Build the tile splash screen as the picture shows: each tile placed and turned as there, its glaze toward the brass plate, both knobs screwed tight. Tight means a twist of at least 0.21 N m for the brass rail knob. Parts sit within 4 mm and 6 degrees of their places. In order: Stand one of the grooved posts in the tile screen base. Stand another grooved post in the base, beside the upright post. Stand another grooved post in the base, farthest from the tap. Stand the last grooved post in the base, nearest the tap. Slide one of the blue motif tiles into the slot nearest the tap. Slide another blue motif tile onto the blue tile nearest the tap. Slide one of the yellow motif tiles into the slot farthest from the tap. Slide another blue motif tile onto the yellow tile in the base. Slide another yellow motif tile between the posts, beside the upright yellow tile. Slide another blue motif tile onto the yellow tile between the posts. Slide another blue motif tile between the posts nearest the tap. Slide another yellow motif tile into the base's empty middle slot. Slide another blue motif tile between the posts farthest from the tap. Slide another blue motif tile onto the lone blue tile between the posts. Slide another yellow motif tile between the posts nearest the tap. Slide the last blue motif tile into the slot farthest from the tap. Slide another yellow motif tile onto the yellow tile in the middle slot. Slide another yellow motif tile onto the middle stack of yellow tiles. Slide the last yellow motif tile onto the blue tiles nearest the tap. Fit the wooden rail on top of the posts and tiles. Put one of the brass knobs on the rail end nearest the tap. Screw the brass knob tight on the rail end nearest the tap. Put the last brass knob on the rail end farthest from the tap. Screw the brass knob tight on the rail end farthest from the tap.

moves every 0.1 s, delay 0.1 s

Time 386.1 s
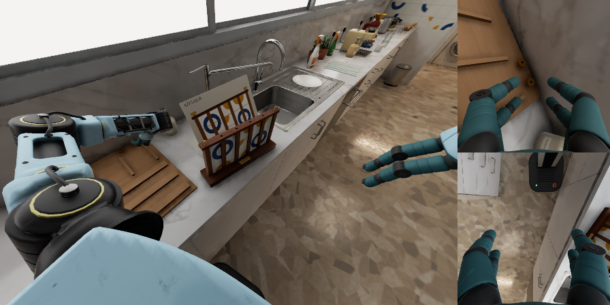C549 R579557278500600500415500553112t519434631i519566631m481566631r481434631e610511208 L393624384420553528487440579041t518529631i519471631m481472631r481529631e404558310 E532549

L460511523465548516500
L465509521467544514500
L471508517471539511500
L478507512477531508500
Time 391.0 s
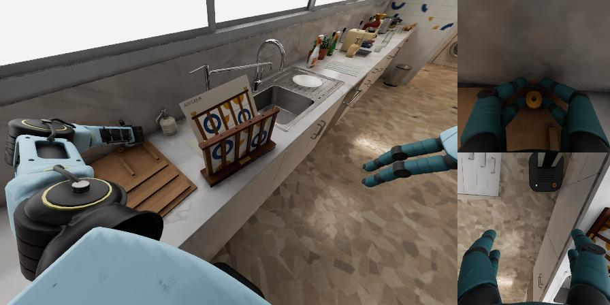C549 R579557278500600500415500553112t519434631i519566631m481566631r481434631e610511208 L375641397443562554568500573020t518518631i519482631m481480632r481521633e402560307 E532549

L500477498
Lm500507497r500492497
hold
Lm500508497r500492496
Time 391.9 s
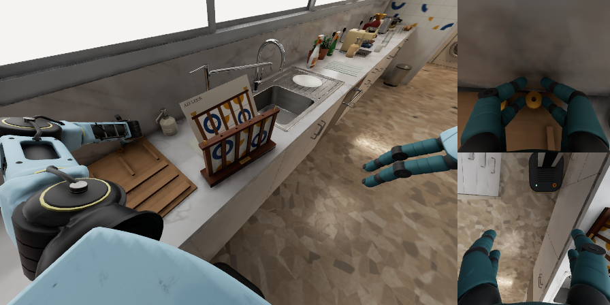C549 R579557278500600500415500553112t519434631i519566631m481566631r481434631e610511208 L375635397443562554568500573019t518518631i519482631m481480631r481520631e400557304 E532549

L521488494500501498500
L534480490500503496500r500489497
L545472486501503495500m500511497
L557465483501504493500r500488496
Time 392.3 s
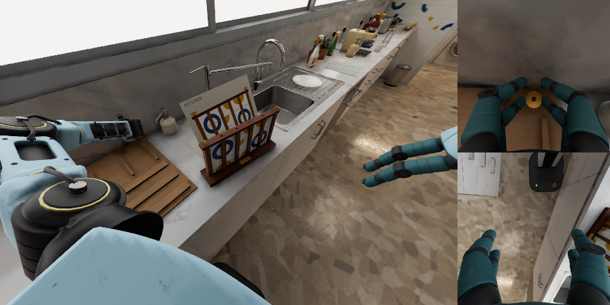C549 R579557278500600500415500553112t519434631i519566631m481566631r481434631e610511208 L380633395444563554569499572019t518518631i519482631m481480631r481520631e398555303 E532549

L566459480501504492500
L573456478501505492500m500512496r500488496
L576455476501506493500r500488496
L577456476501506493500r500487496
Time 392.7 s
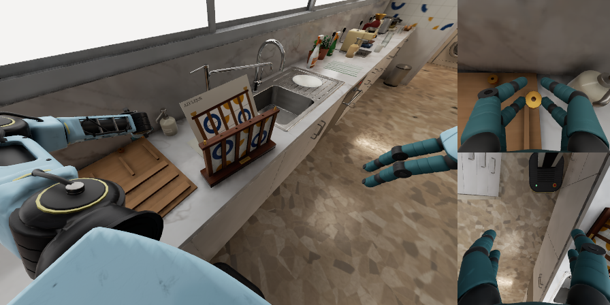C549 R579557278500600500415500553112t519434631i519566631m481566631r481434631e610511208 L399621390452566557572492569019t518518631i519482631m481480632r481520631e395550297 E532549

L578457475501506494500m500513496e498501499
L579459475501507494500
L580459475502508495500r500487496
L580461475502508495500m500514495
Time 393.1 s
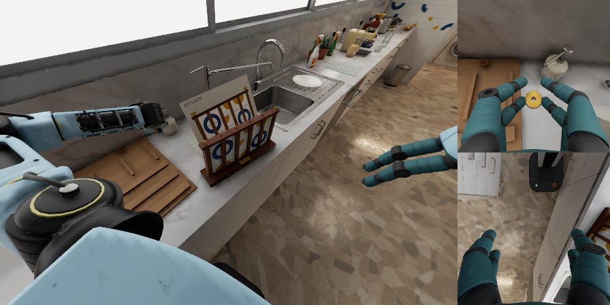C549 R579557278500600500415500553112t519434631i519566631m481566631r481434631e610511208 L424608383461569561576486564019t518518631i519483631m481480632r481519631e394549296 E532549

L581462475502508496500r500486495
L582464475502509497500
L583465475503510498500m500515495
L584468475503511498500r500485495
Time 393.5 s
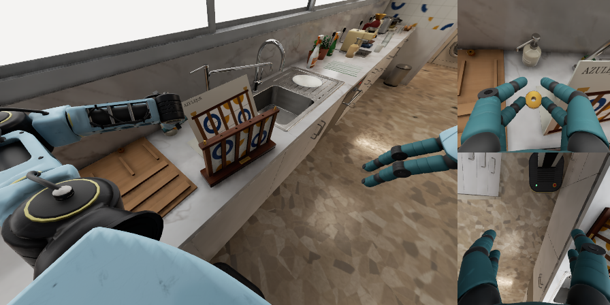C549 R579557278500600500415500553112t519434631i519566631m481566631r481434631e610511208 L449596376469569566580481557019t518518631i519483631m481480631r481519631e398552303 E532549

L584469475504511499500e549511548
L585472476504512500500
L586475477504514501500m500516494
L588480479504516502500e568493541
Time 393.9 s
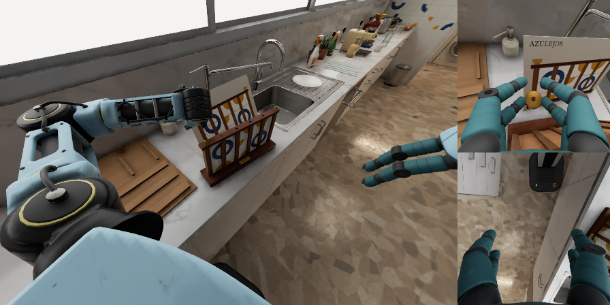C549 R579557278500600500415500553112t519434631i519566631m481566631r481434631e610511208 L475586368478567571586478546019t518518631i519483631m481480631r481519631e412556318 E532549

L589486481504518504500r500484495
Re500503501 L586496486505521507500e566469525
L580508492505524510500m500517494e561466517
L563521501505525512500e543475510
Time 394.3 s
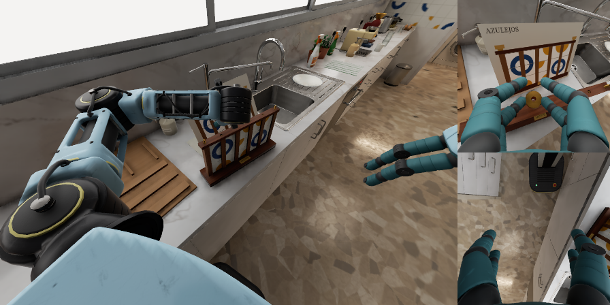C549 R579556278500600500415500553112t519434631i519566631m481566631r481434631e609511208 L503581363489563577594481529019t518518631i519483631m481481631r481519632e433552329 E532549

L545531509504524512500r500483494e527491505
L528533511502521510500
L518528511501516508500m500517494
L511518507500511505500m500518493
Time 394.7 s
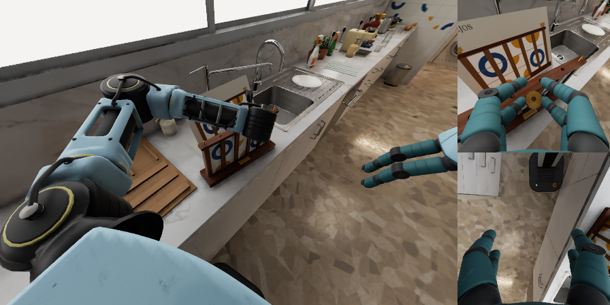C549 R579557278500600500415500553112t519434631i519566631m481566631r481434631e609511208 L521590364501558581600493504019t518518631i519483631m481481631r481519632e445548332 E532549

Lr500482493
hold
hold
hold
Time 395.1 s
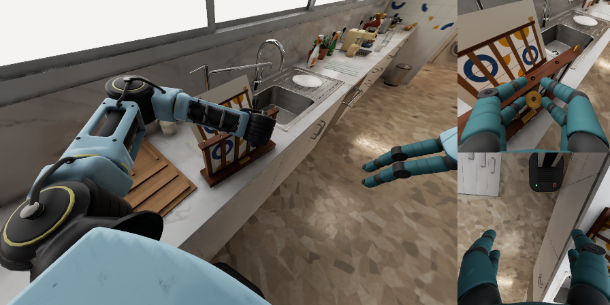C549 R579557278500600500415500553112t519434631i519566631m481566631r481434631e609511208 L524594366506558581600497495019t518518631i519483631m481481631r481519632e446549332 E532549

Lm500519493r500481493
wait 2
L498500499r500481492
hold
Lm500520493
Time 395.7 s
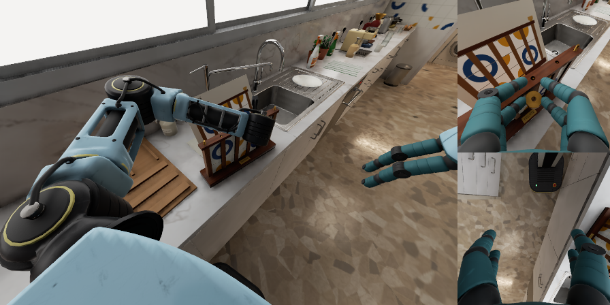C549 R579557278500600500415500553112t519434631i519566631m481566631r481434631e609511208 L524594366506559581600497494019t518518631i519483631m481481631r481519631e446549332 E532549

Lr500480492
hold
Lm500520492
L499499500
R499498499 L499498500
R499493499e499494501 L499493500r500479491e500494500
R499485499e499486501 L499485500e500486500
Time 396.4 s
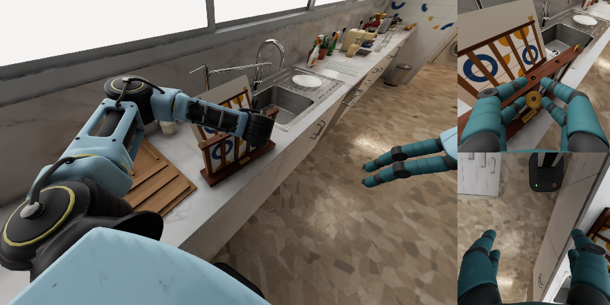C549 R579557278500600500415500553112t519434631i519566631m481566631r481434631e609511208 L524594366506559581600497494019t518518631i519483631m481481631r481519631e446549332 E532549

R499476499e499478501 L499475499m500521492e500478500
R499468499e498472501 L498468499e499473500
R499468499e499471501 L499468498m500521491e500472500
R499469498e499471502 L499468499e500471500
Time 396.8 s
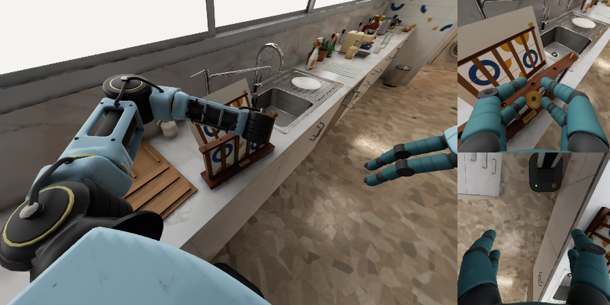C549 R579555278500600500415500553112t519434631i519566631m481566631r481434631e609512208 L524593366506559581600497494019t518518631i519483631m481481632r481519631e445549332 E532549

R499472498e500472502 L500471499r500478491e501472500
R499472499e500472502 L500471499e501472500
R500472499e500472502 L500472499r500478490e501472500
R499472499e500472502 L499472499e501472500
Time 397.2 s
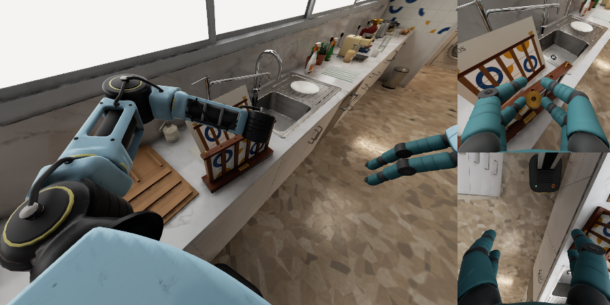C549 R579555278500600500415500553112t519434631i519566631m481566631r481434631e609512208 L524592366506559581600497494019t518518631i519483631m481481631r481519631e445549332 E532549

R499476499e501473501 L499476499m500522490e501474500
R499484498e502480501 L499483498r500478490e501480500
hold
hold
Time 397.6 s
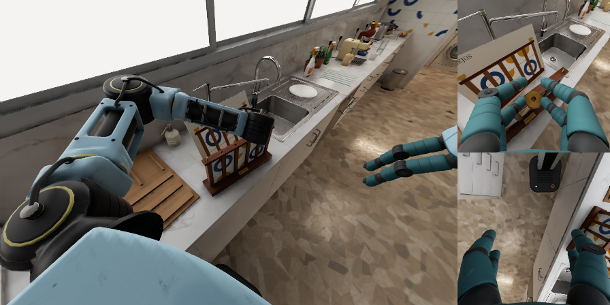C549 R579557278500600500415500553112t519434631i519566631m481566631r481434631e609511208 L524594366506559581600497494019t518518631i519483631m481481631r481519631e445549332 E532549

Lm500523490
Lr500477490
hold
hold
hold
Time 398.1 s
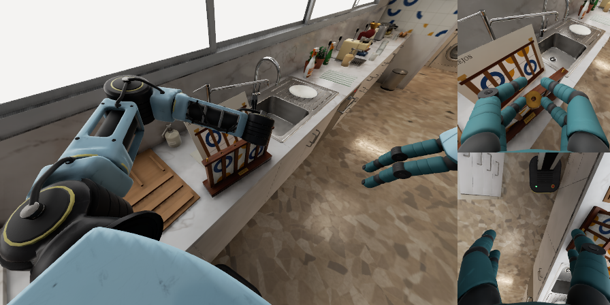C549 R579557278500600500415500553112t519434631i519566631m481566631r481434631e609511208 L524594366506559581600497494019t518518631i519483631m481481631r481519631e445549332 E532549

R499499499 B501499500
B502498500
Lm500524489 B504498500
B505497500
Lr500476490 B506496500
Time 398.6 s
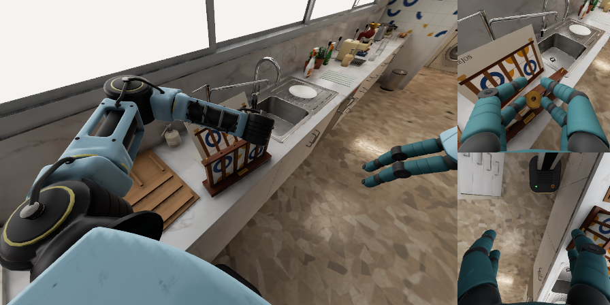C549 R579557278500600500415500553112t519434631i519566631m481566631r481434631e610511208 L524594366506559581600497494019t518518631i519483631m481481631r481519631e446549332 E532549

B507495500
B508494500
B508494501
Lr500476489 B508494501
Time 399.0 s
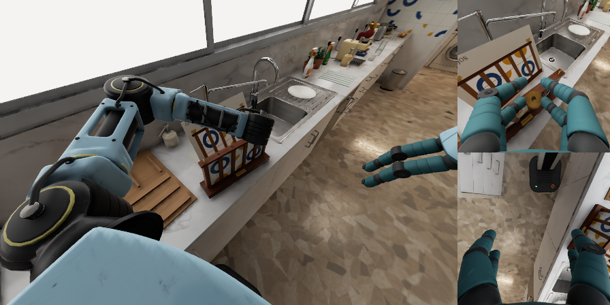C549 R579557278500600500415500553112t519434631i519566631m481566631r481434631e609511208 L524594366506559581600497494019t518518631i519483631m481481631r481519631e446549332 E532549

Lm500525488 B509494500
B509493500
B508494500
Lr500475489 B507494501
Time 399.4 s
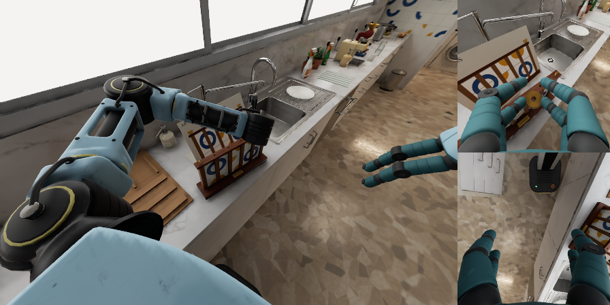C549 R579557278500600500415500553112t519434631i519566631m481566631r481434631e609511208 L524594366506559581600497494019t518518631i519483631m481481631r481519631e446549332 E532549

B507495500
B506495500
L499499499 B505496500
B504497501
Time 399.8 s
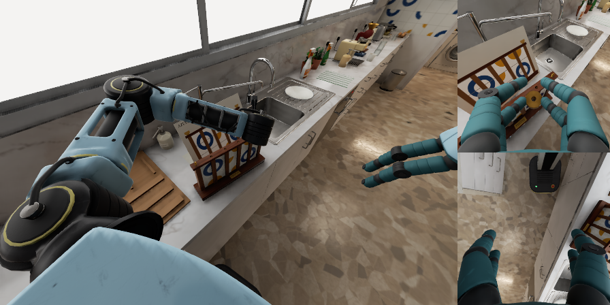C549 R579557278500600500415500553112t519434631i519566631m481566631r481434631e609511208 L524594366506559581600497494019t518518631i519483631m481481631r481519631e445549332 E532549

Lm500525488
B501499500
Lm500526488r500474488 B501499500
B502499500
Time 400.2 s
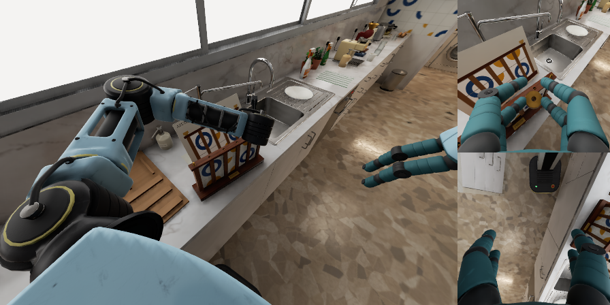C549 R579557278500600500415500553112t519434631i519566631m481566631r481434631e609511208 L524594366506559581600497494019t518518631i519483631m481481631r481519631e445549332 E532549

B503498500
B505497500
B506496500
B507495500
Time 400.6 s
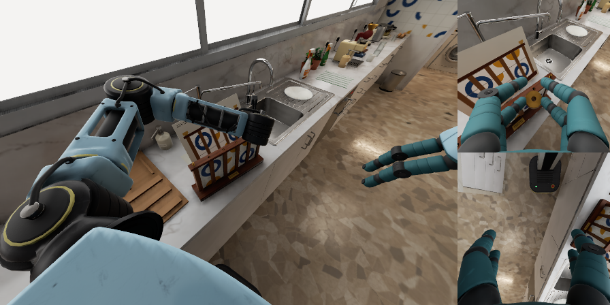C549 R579557278500600500415500553112t519434631i519566631m481566631r481434631e610511208 L524594366506559581600497494019t518518631i519483631m481481631r481519631e446549332 E532549

B507494500
Lr500473488 B508494500
B509494500
B509494501
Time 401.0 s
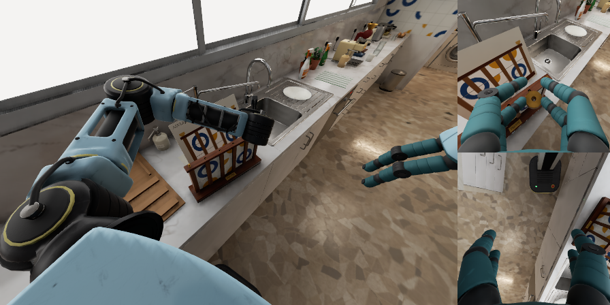C549 R579557278500600500415500553112t519434631i519566631m481566631r481434631e610511208 L524594366506559581600497494019t518518631i519483631m481481631r481519631e446549332 E532549

Lm500527488 B508494501
B508494500
B508494500
B507495500
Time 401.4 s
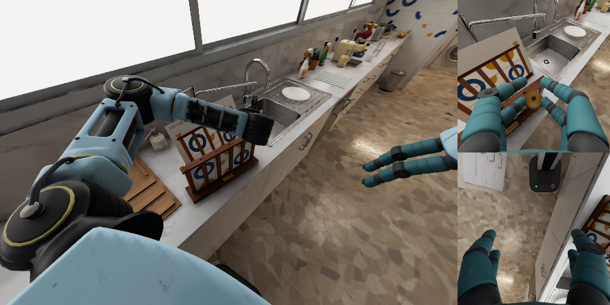C549 R579557278500600500415500553112t519434631i519566631m481566631r481434631e609511208 L524594366506559581600497494019t518518631i519483631m481481631r481519631e445549332 E532549

B506496500
Lr500472487 B505496500
Lm500527487 B504497500
hold
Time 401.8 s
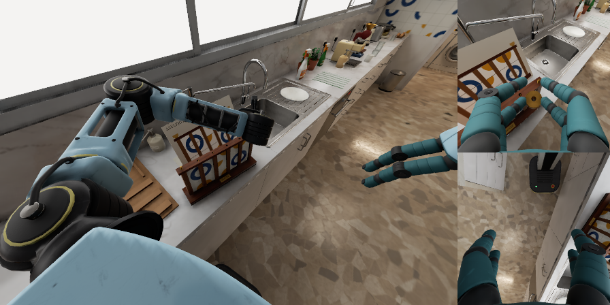C549 R579557278500600500415500553112t519434631i519566631m481566631r481434631e609511208 L524594366506559581600497494019t518518631i519483631m481481631r481519631e445549332 E532549

hold
B501499500
Lm500528487 B502498501
B504497501
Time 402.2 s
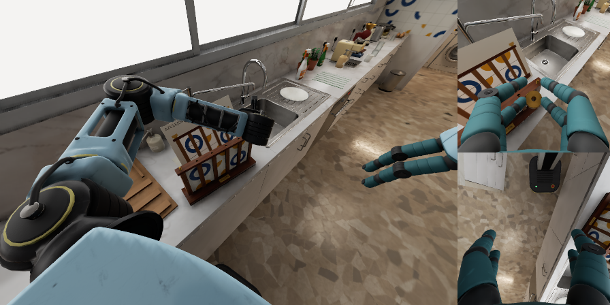C549 R579557278500600500415500553112t519434631i519566631m481566631r481434631e609511208 L524594366506559581600497494019t518518631i519483631m481481631r481519631e445549332 E532549

B505497500
B506496500
Lr500471487 B507495500
B508494500
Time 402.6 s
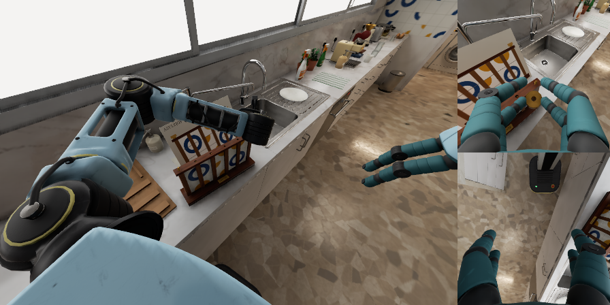C549 R579557278500600500415500553112t519434631i519566631m481566631r481434631e609511208 L524594366506559581600497494019t518518631i519483631m481481631r481519631e446549332 E532549

B509493500
B509493501
Lr500471486 B509494501
B508494500
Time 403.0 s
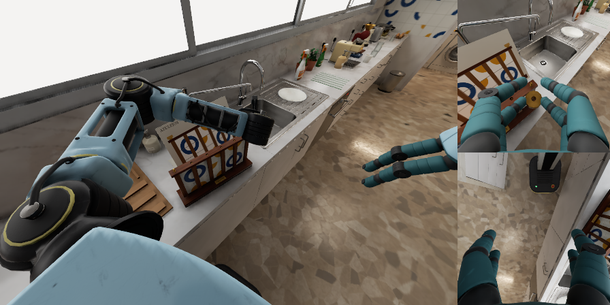C549 R579557278500600500415500553112t519434631i519566631m481566631r481434631e609511208 L524594366506559581600497494019t518518631i519483631m481481631r481519631e446549332 E532549

Lm500529487 B507495500
B506495500
B506496500
Lm500529486 B505496500
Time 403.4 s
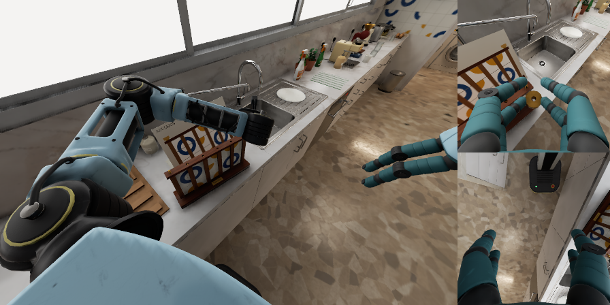C549 R579557278500600500415500553112t519434631i519566631m481566631r481434631e609511208 L524594366506559581600497494019t518518631i519483631m481481631r481519631e445549332 E532549

B503498500
hold
hold
Lr500471485
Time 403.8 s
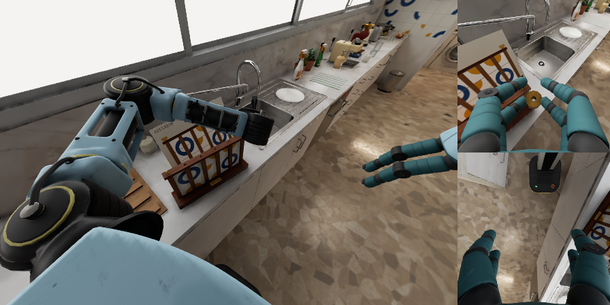C549 R579557278500600500415500553112t519434631i519566631m481566631r481434631e609511208 L524594366506559581600497494019t518518631i519483631m481481631r481519631e445549332 E532549

hold
hold
Lm500530485
Lr500471485
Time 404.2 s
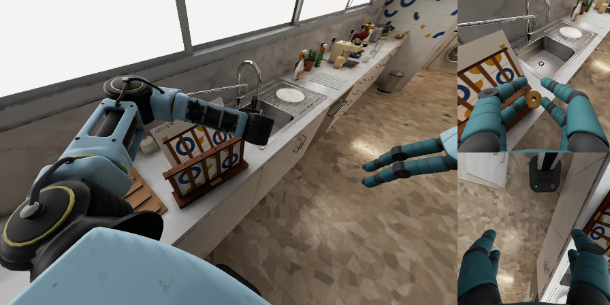C549 R579557278500600500415500553112t519434631i519566631m481566631r481434631e609511208 L524594366506559581600497494019t518518631i519483631m481481631r481518631e446549332 E532549

hold
hold
Lr500470485
hold
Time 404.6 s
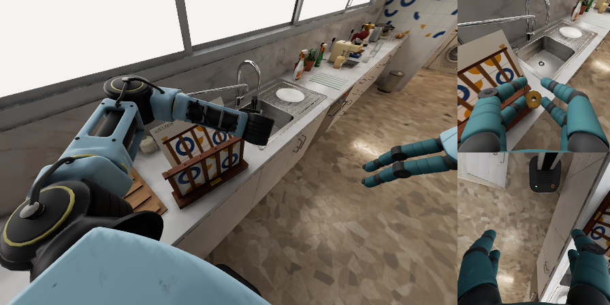C549 R579557278500600500415500553112t519434631i519566631m481566631r481434631e609511208 L524594366506559581600497494019t518518631i519483631m481481631r481518631e445549332 E532549

B500499501
B501497503
Lm500530484 B502496505
B502495506
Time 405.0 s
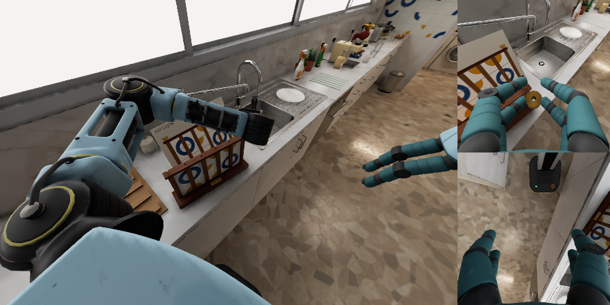C549 R579557278500600500415500553112t519434631i519566631m481566631r481434631e610511208 L524594366506559581600497494019t518518631i519483631m481481631r481518631e446549332 E532549

B502494507
Lm500530484 B503493508
Lr500470484 B504492509
Lm500531484 B504491510
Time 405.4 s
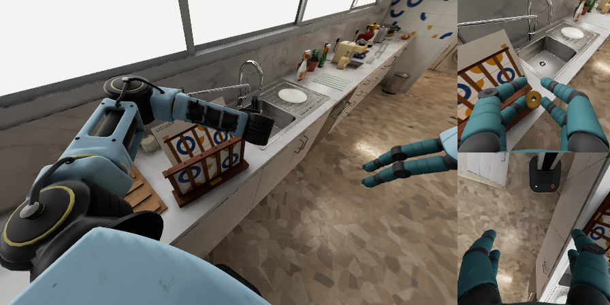C549 R579557278500600500415500553112t519434631i519566631m481566631r481434631e609511208 L524594366506559581600497494019t518518631i519483631m481481631r481518631e446549332 E532549

B504491511
B504491511
B504490511
B504489512
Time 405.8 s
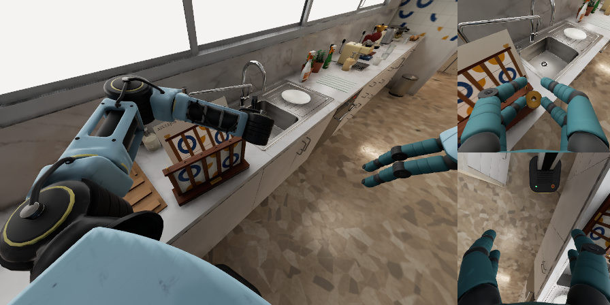C549 R579557278500600500415500553112t519434631i519566631m481566631r481434631e609511208 L524594366506559581600497494019t518518631i519483631m481482631r481518631e445549332 E532549

B504490512
B504490512
B504490511
B504490511
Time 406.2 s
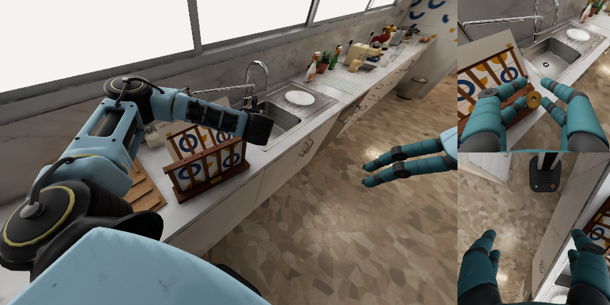C549 R579557278500600500415500553112t519434631i519566631m481566631r481434631e609511208 L524594366506559581600497494019t518518631i519483631m481482631r481518631e445549332 E532549

Lr500469484 B504491510
Lm500531483 B503492510
B503493509
B503494507
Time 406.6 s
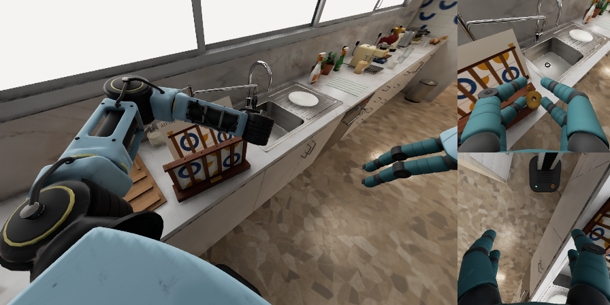C549 R579557278500600500415500553112t519434631i519566631m481566631r481434631e609511208 L524594366506559581600497494019t518518631i519483631m481482631r481518631e445549332 E532549

B502495506
B501496504
Lr500469483 B501497503
hold
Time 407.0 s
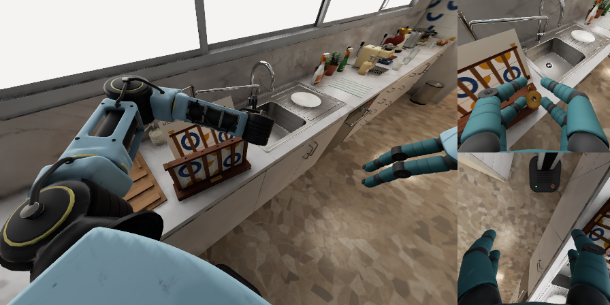C549 R579557278500600500415500553112t519434631i519566631m481566631r481434631e609511208 L524594366506559581600497494019t518518631i519483631m481482631r481518631e445549332 E532549

B500499501
B500499502
Lm500532483 B501498503
B502497504
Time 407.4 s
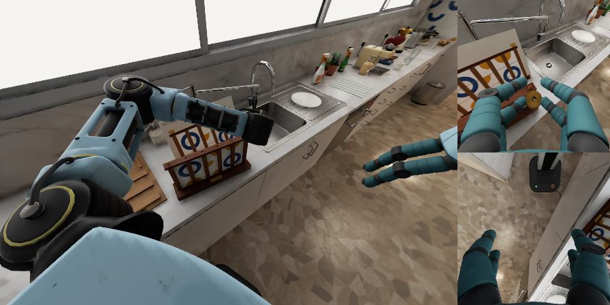C549 R579557278500600500415500553112t519434631i519566631m481566631r481434631e609511208 L524594366506559581600497494019t518518631i519483631m481482631r481518631e445549332 E532549

B502495506
B503494507
B503492508
B503492509
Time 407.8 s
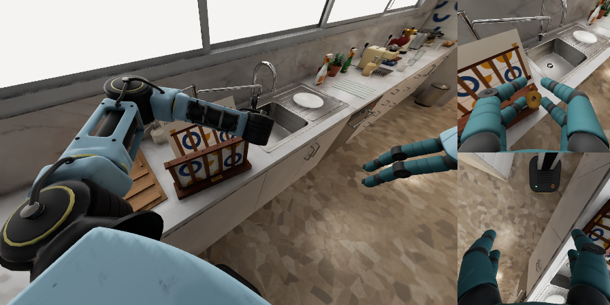C549 R579557278500600500415500553112t519434631i519566631m481566631r481434631e609511208 L524594366506559581600497494019t518518631i519483631m481482631r481518631e446549332 E532549

B503491511
B504491511
B504490512
Lm500532482 B505490512
